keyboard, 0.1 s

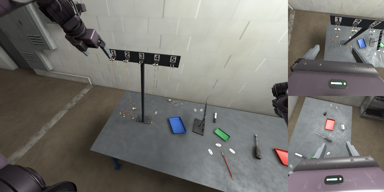R 688 425 288, 63 76 -18, -8 -16 -98, 66. L -215 194 499, 14 84 52, 97 0 -26, 110. Base. Head 15 42. Camera 889, 0 68 74, 100 0 0

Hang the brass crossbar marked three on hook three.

R> d3 f16 s1 i3 e7 j2 x4
